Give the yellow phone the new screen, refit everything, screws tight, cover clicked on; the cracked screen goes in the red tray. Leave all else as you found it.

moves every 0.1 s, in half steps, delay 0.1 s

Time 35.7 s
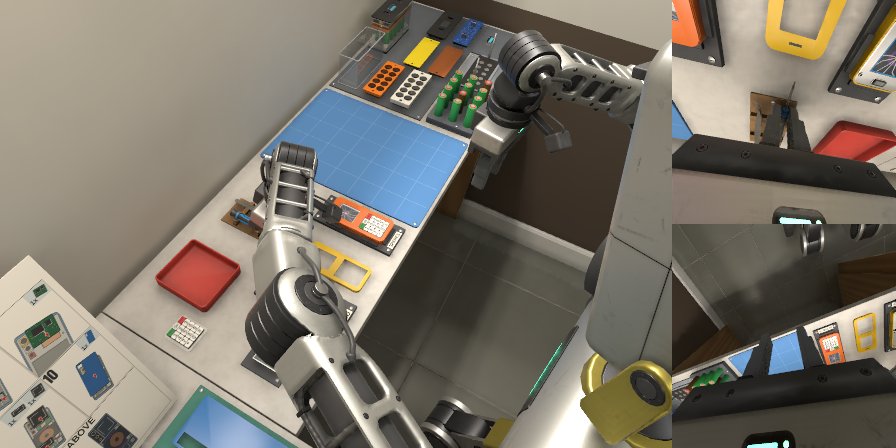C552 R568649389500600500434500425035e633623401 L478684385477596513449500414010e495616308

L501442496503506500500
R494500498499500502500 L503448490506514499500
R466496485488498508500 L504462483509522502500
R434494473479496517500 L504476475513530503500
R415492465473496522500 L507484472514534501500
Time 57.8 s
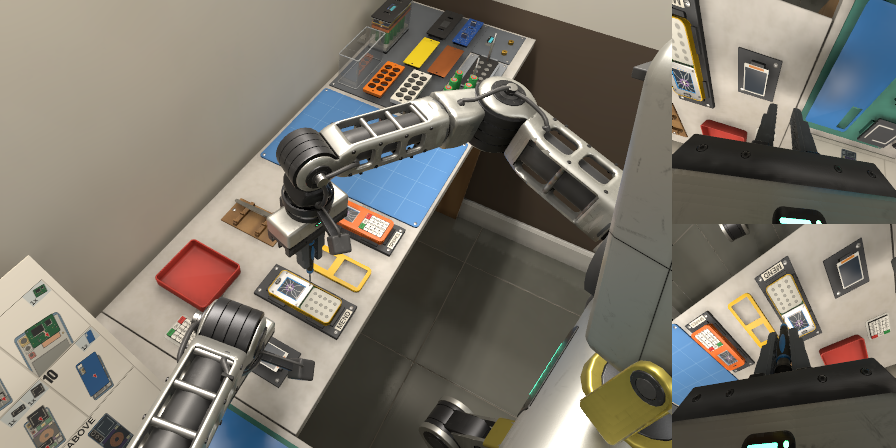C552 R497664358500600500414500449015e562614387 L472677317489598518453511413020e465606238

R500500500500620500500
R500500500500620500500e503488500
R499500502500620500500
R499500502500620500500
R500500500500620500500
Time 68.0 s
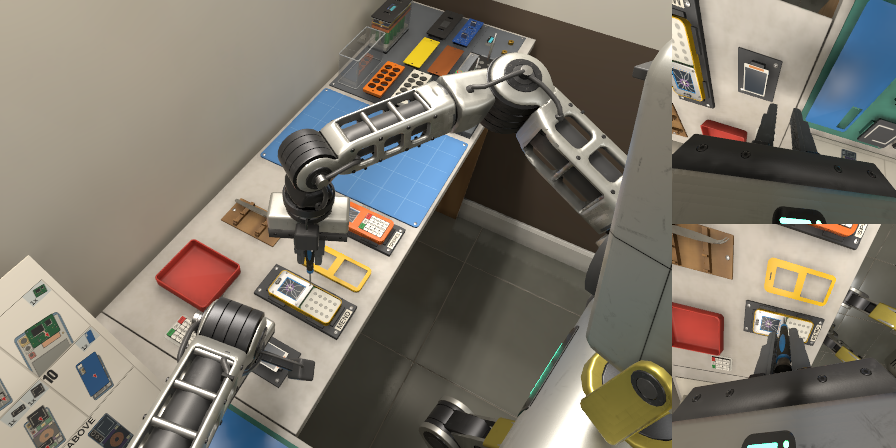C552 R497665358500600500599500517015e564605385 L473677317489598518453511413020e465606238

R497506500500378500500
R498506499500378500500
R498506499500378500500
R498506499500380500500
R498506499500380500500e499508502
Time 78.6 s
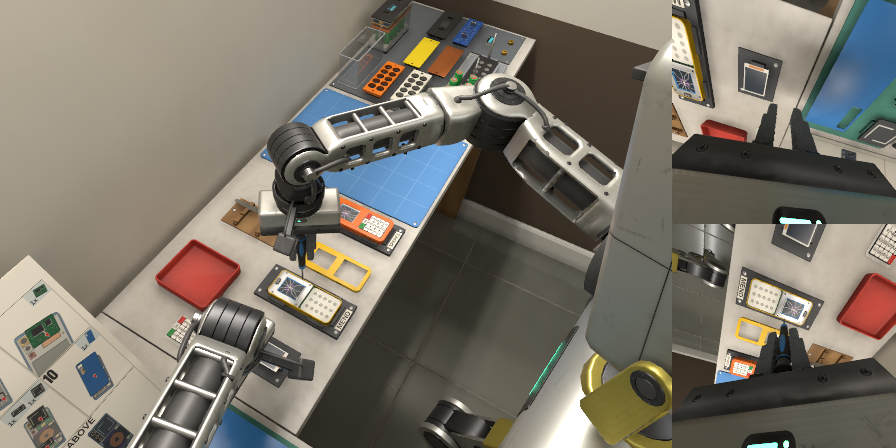C552 R493664360500600499401500515015e561612385 L472677317489598518453511413020e465606238

R492500507500622500500
R493502505500622500500
R491502505500622500500
R491500505500622500500
R492500507500622500500
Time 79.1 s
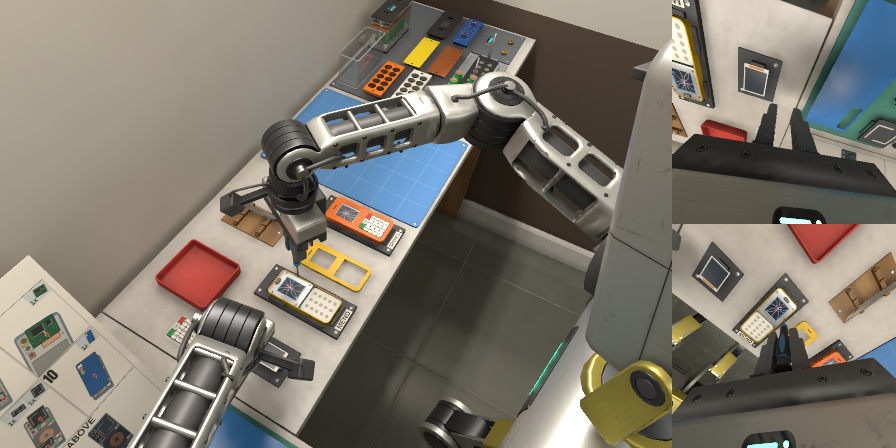C552 R491664361500600499471500596015e560610384 L472677317489598518453511413020e465606238

R495500506500622500500
R495500506500622500500
R493500505500620500500e496484492
R493502505501622498500
R495500506500622500500
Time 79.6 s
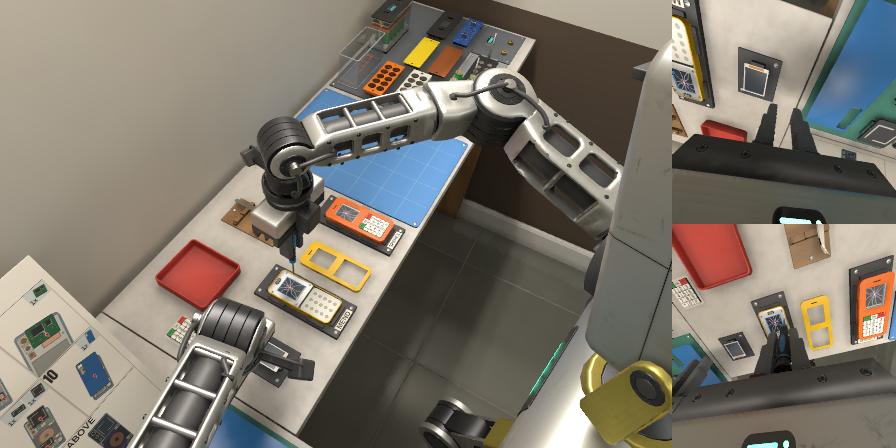C552 R489664363500600500574500568015e559607382 L473677317489598518453511413020e465606238

R496500505500622500500
R496500505500622500500
R495502503500622500500
R495500503500622500500
R493500502500622500500
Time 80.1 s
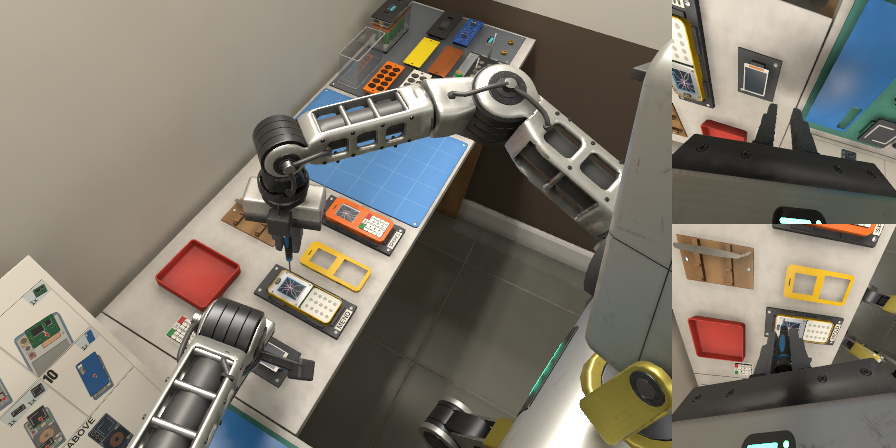C552 R488664364500600500593500463015e558605380 L472677317489598518453511413020e465606238

R493500502500614500500
R496500502500572500500
hold
R500500500500504500500
hold
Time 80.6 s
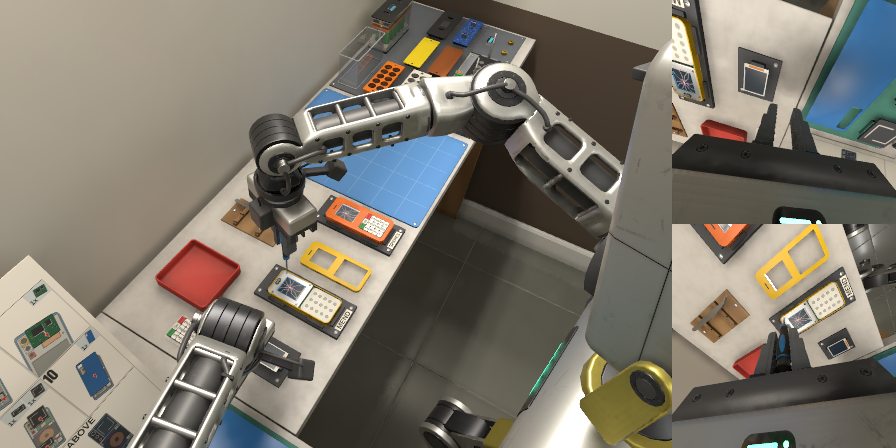C552 R487664364500600500560500420015e557604379 L472677317489598518453511413020e465606238

hold
R500504500
R501508498
R501512498
R500514500500492500500
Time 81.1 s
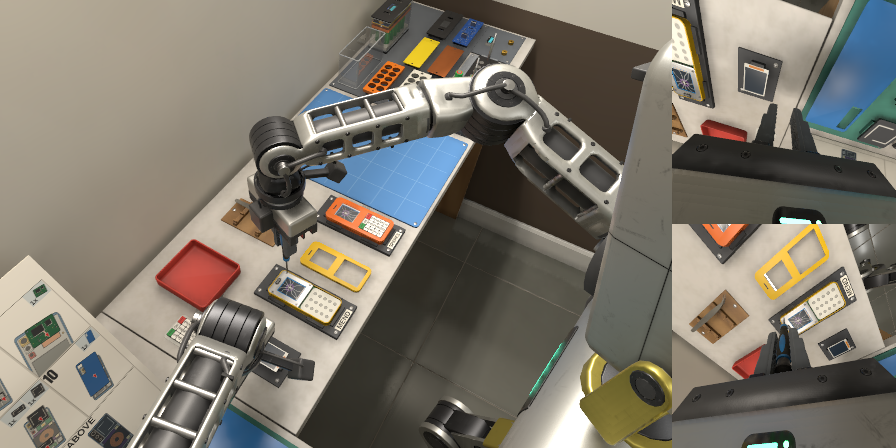C552 R487665364500600500560500420015e557604379 L473677317489598518453511413020e465606238

R499514502500452500500
R499514502498408499500
R499514502498386499500
R499514502500380500500
R499514502500380500500
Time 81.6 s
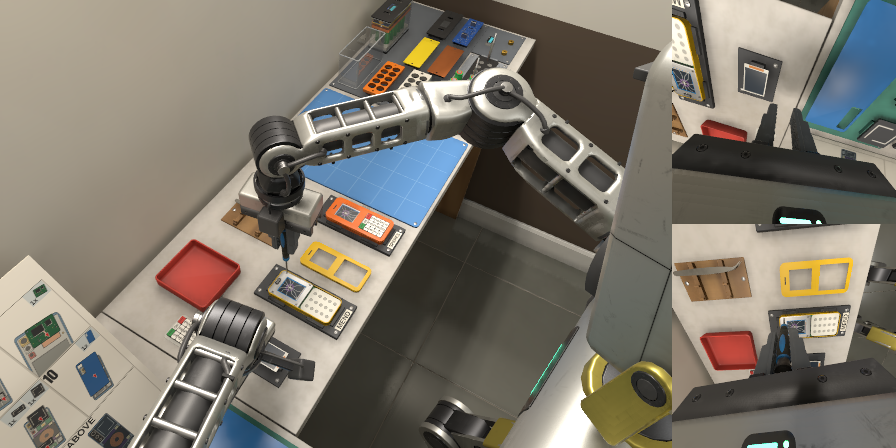C552 R487665364500600501599500484015e557607380 L473677317489598518453511413020e465606238

R499514502500380500500
R499514502498380499500
R500514500498380499500
R498514499500380500500e500510503
R498514499500380500500e499508502
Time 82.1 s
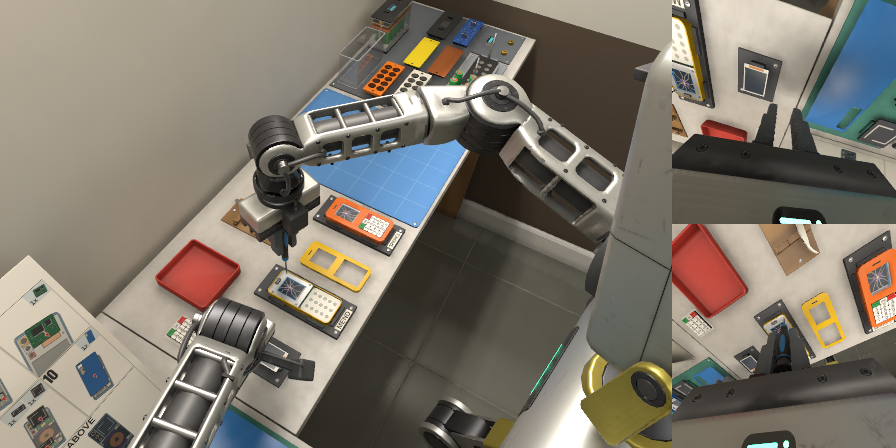C552 R486665364499600500560500580015e557609381 L473677317489598518453511413020e465606238

R500514500501380498500
R500514500501380498500
R500514500500380500500
R500514500498380499500
R500514500500380497500
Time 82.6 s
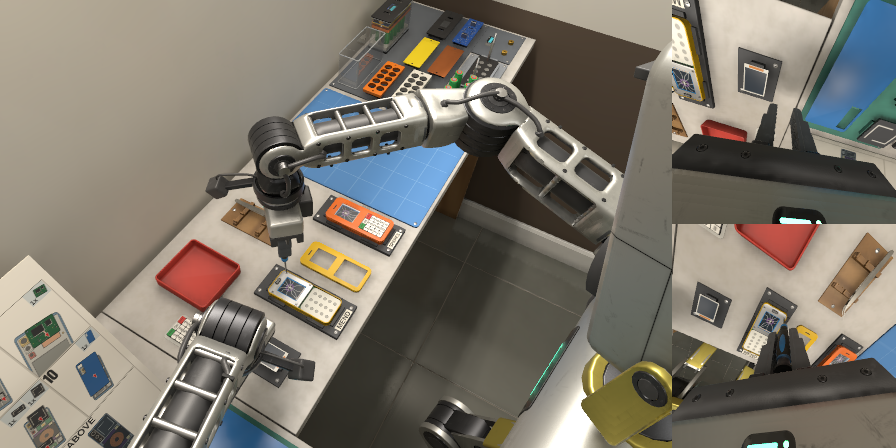C552 R486665364499600500456500590015e557611381 L473677317489598518453511413020e465606238

R500514500501380498500
R503514500500380500500
R502514501500380500500
R502514501500380500500
R502514501501380498500
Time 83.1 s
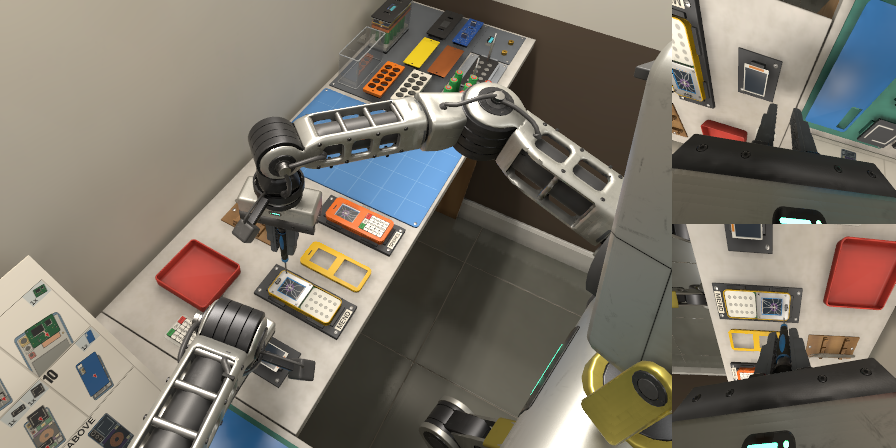C552 R487665363500600500400500503015e557613381 L473677317489598518453511413020e465605238

R502514501500380500500
R502514501500380500500
R500514503500380500500
R500514503501380498500
R500514503501380498500
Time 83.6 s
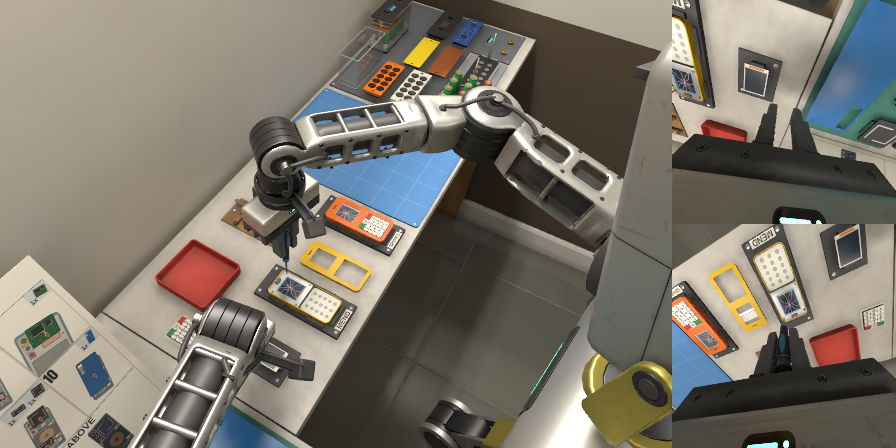C552 R487665364500600500451500413016e557615382 L473677317489598518453511413020e465605238

R502514501501388498500
R502514501500428500500
hold
hold
hold
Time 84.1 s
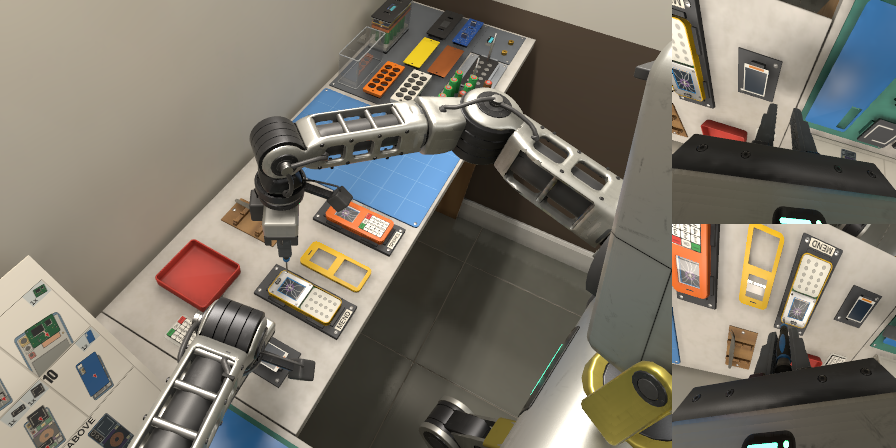C552 R487665364499600500502500400015e557616382 L473677317489598518453511413020e465605238

R500504500
R500494500500506497500
R500494500498548499500
R498494499500592500500
R498498499500616500500e501488498
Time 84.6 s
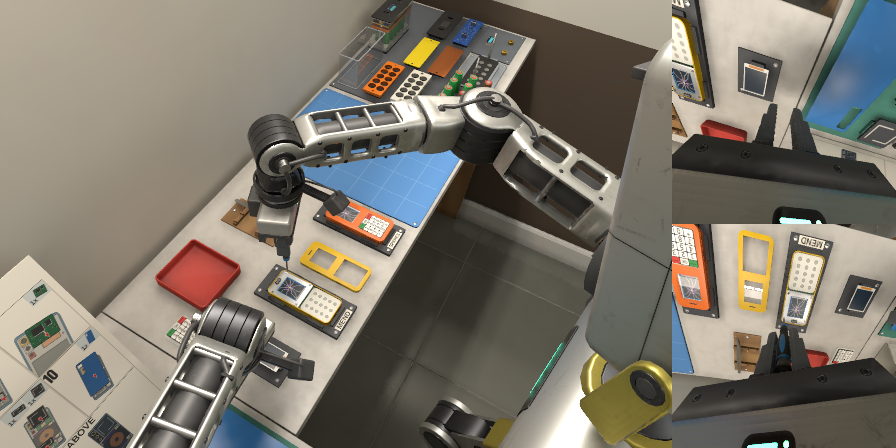C552 R487664364500600500469500405015e557615382 L473677317489598518453511413020e465606238

R498500499500620500500
R500500500500620500500
R499500502500620500500
R497500500500620500500
R498500499500620500500
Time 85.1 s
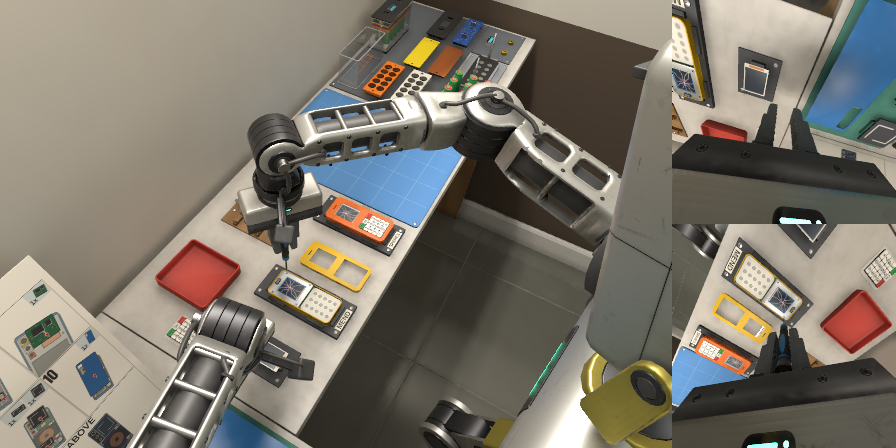C552 R487664364500600500400500496015e556613381 L472677317489598518453511413020e465605238

R500500500500620500500
R499500502500620500500
R498500503500620500500
R499500502500620500500
R502500501500620500500e501486498
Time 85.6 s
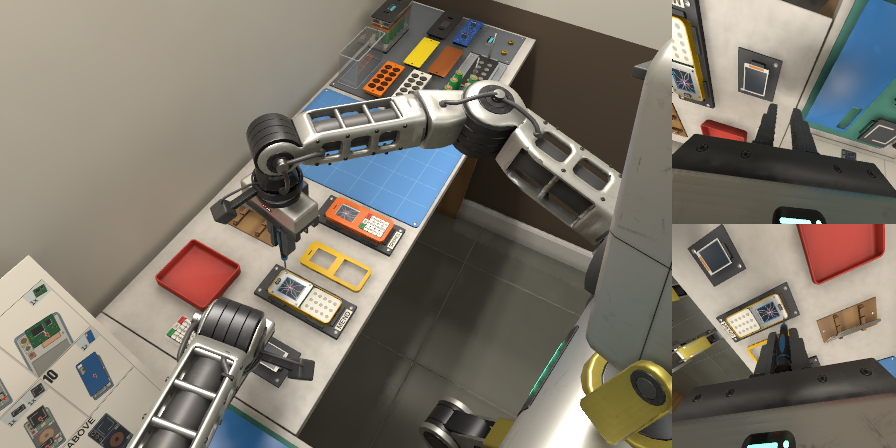C552 R486664364500600500442500582015e556612381 L472677317489598518453511413020e465605238

R502500501500620500500
R500500503500620500500
R500500503500620500500
R502502501500622500500
R500502500500622500500
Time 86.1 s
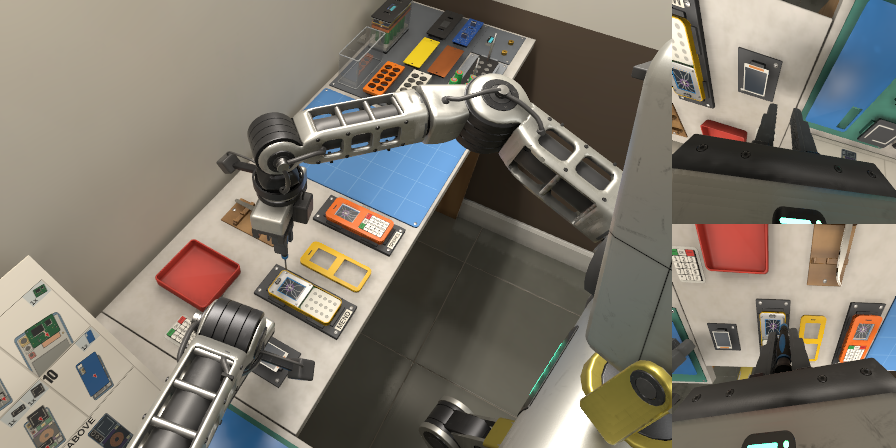C552 R487664364500600500547500588015e557609381 L472677317489598518453511413020e465606238

R502500501500620500500
R502498501500620500500
R503500500500620500500
R501502498500620500500e501480493
R501500498500620500500
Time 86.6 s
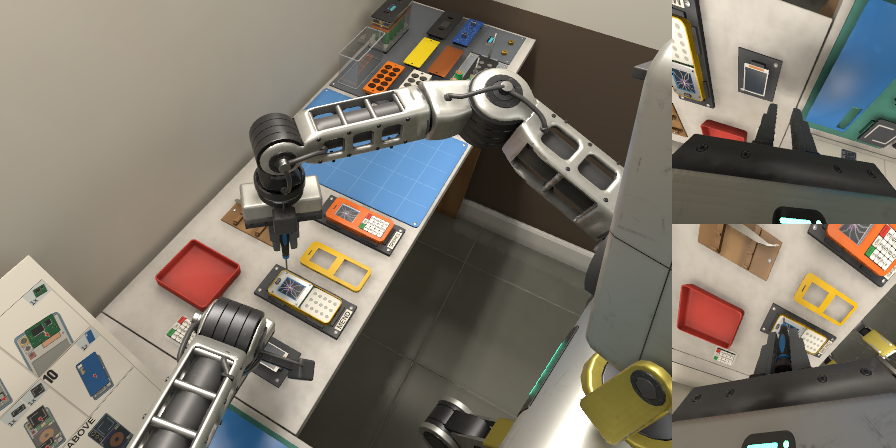C552 R487665364500600500600500497015e557605380 L472677317489598518453511413020e465606238

R501498498500620500500
R501500498498620499500
R501500498498612499500
R500500500500570500500
R500500500500526500500
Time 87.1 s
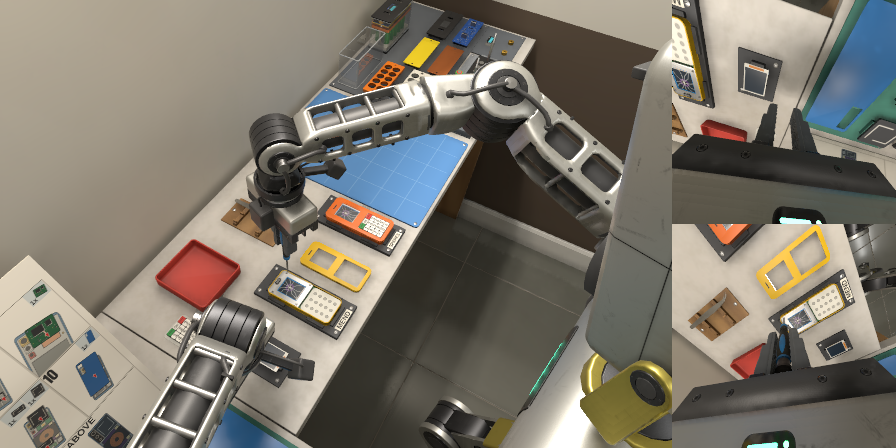C552 R487664364500600500555500417015e557602378 L472677317489598518453511413020e465606238

hold
R500500500500500500500
hold
R498502499
R498504499
R498506499
R500508500500492500500
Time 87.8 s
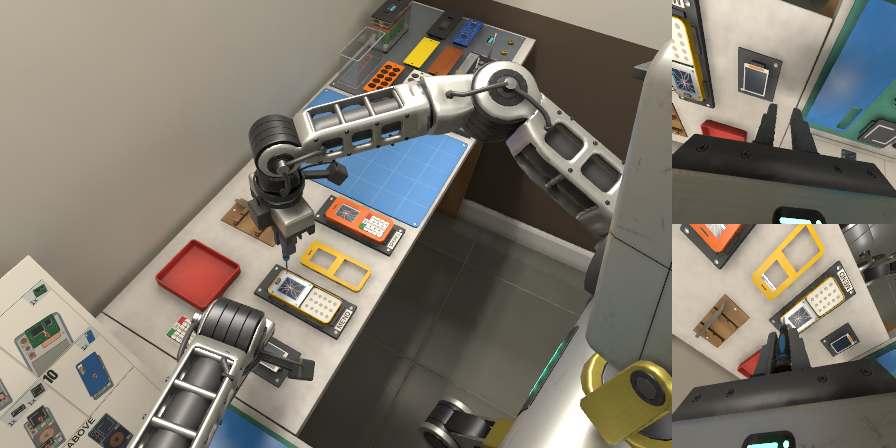C552 R487665364500600500554500416015e557602378 L472677317489598518453511413020e465606238

R500506500500452500500
R500506500500406500500
R500506500500384500500
R500506500500380500500
R499506502500378500500
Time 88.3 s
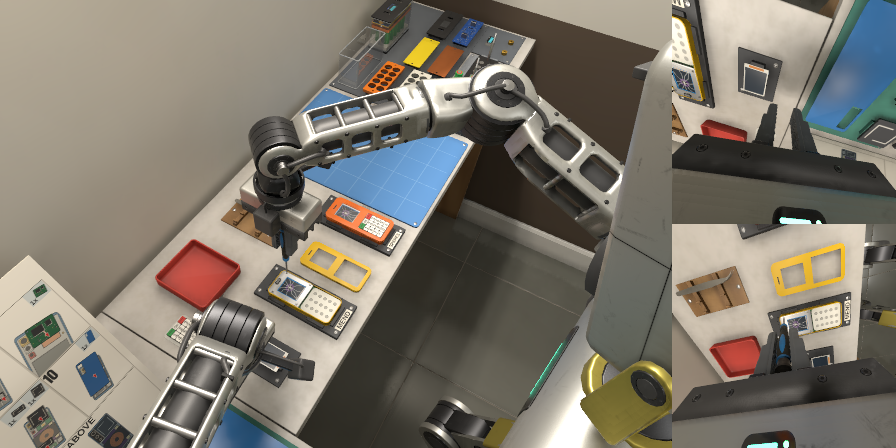C552 R487665364500600501594500467015e557605379 L473677317489598518453511413020e465606238

R499506502500378500500
R499506502500378500500
R499506502500378500500
R499504502500380500500
R499504502500380500500
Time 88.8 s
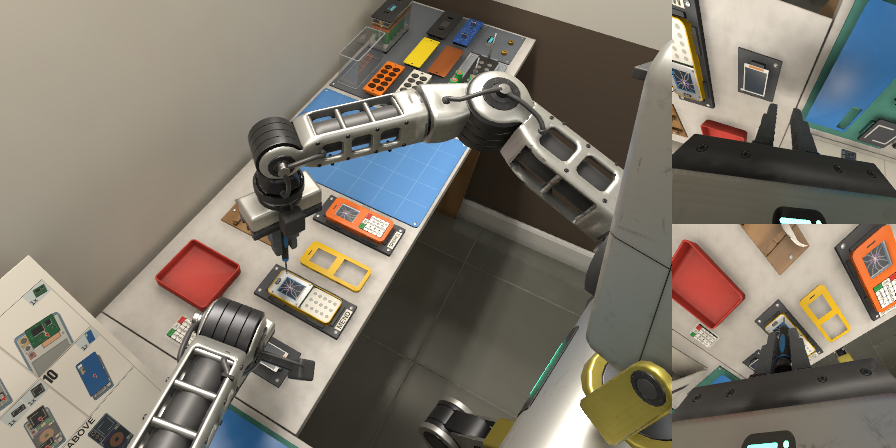C552 R487665364500600500572500570015e557609380 L473677317489598518453511413020e465606238

R499504502500380500500
R500504500500378500500
R500504500500378500500
R500504500500378500500
R499504502500380500500
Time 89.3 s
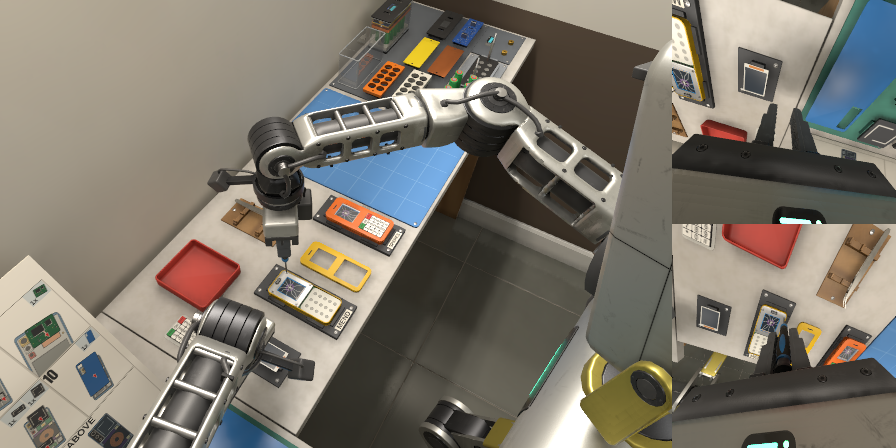C552 R487665364500600500459500591015e557611381 L473677317489598518453511413020e465606238

R500504500500380500500
R500504500500378500500
R500504500500378500500
R500504500500380500500
R500504500500380500500
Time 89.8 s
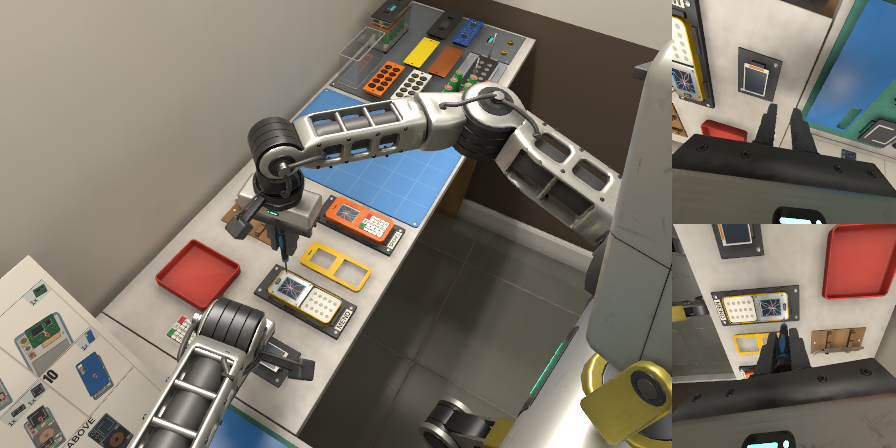C552 R487665364500600500401500516015e557614381 L473677317489598518453511413020e465606238

R500504500500378500500e502502501
R500504500500378500500
R500504500500378500500
R500504500498378499500
R500504500498380499500
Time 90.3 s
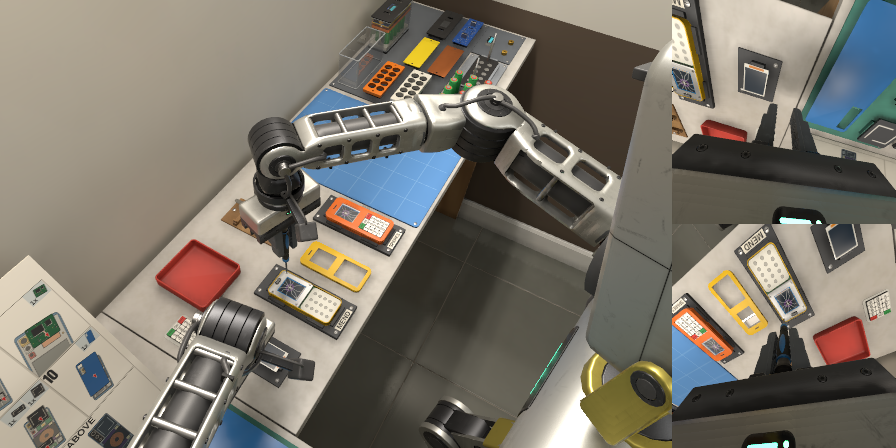C552 R487665364500600500442500419015e556615381 L473677317489598518453511413020e465606238

R500504500500388500500
R500504500500428500500
R500504500500472500500
hold
hold
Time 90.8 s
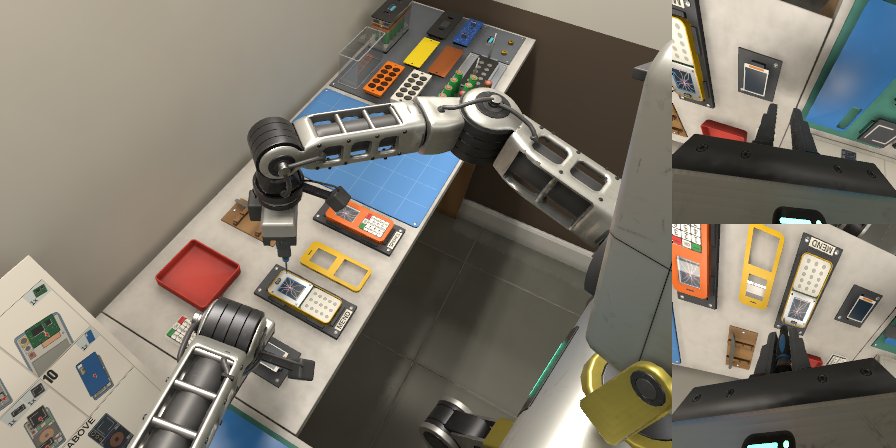C552 R487665364500600500502500400015e556615382 L473677317489598518453511413020e465606238

R500498500
R500492500500508500500
R500492500500548500500
R500496500500594500500
R500500500499616502500
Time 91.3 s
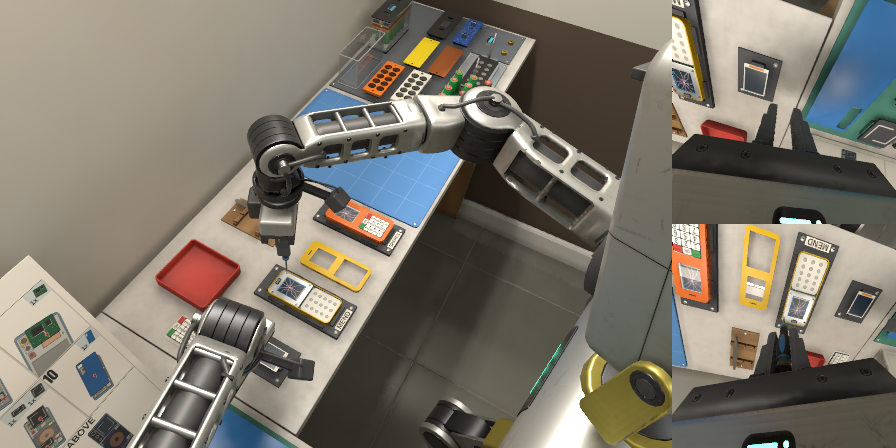C552 R487664364500600500479501402015e556614381 L473677317489598518453511413020e465606238

R498500499499620502500
R499500502500620500500
R497500500500620500500e500488497
R500500500500620500500
R500500500500620500500
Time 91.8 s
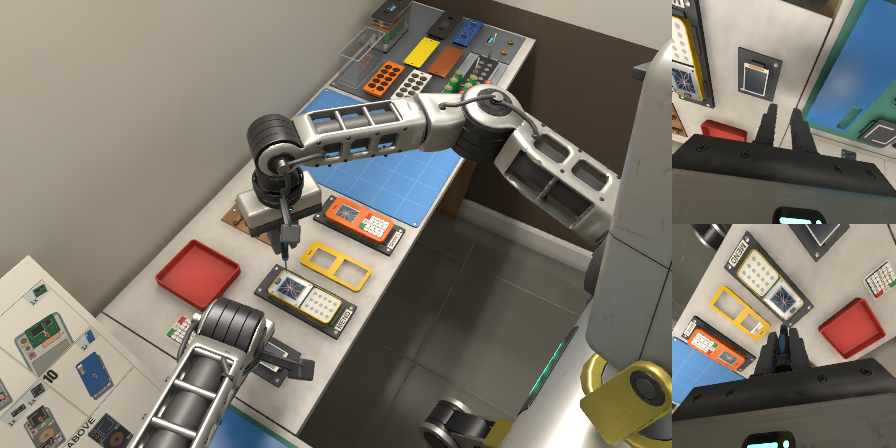C552 R486664364500600500403500475015e556612381 L472677317489598518453511413020e465605238

R499500502500620500500
R499500502500620500500
R500500500500620500500
R500500500500620500500
R500498500500620500500
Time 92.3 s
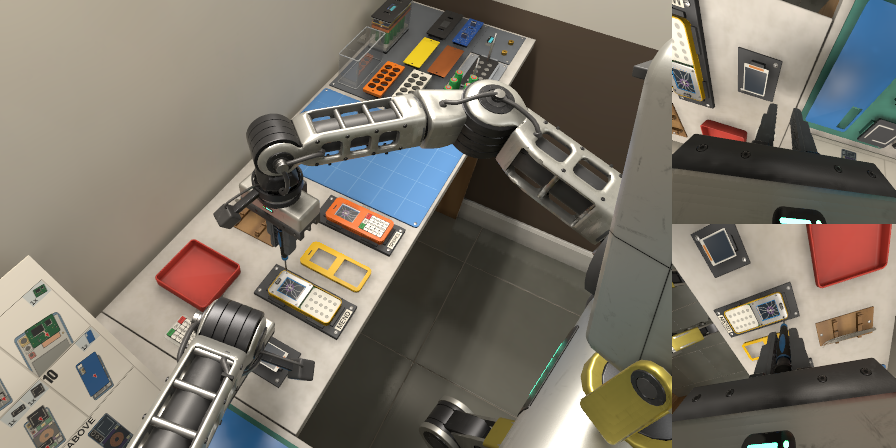C552 R486664364500600500434500575015e556611381 L472677317489598518453511413020e465605238

R502500501500622500500
R502500501500622500500e504484498
R502500501500620500500
R500498500502620501500
R500500500500620500500
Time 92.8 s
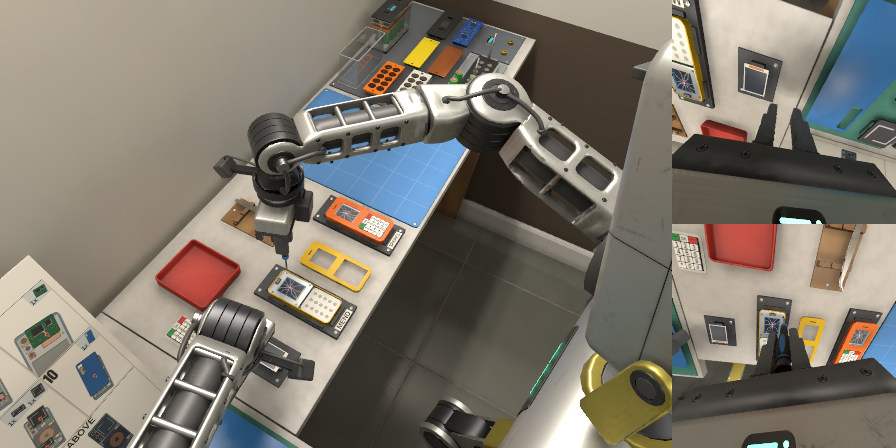C552 R487664364500600500538500593015e557608380 L473677317490598518453511413020e465606238

R500500500500620500500
R502500501500620500500
R503500500500620500500
R501500498500620500500
R500500500500620500500
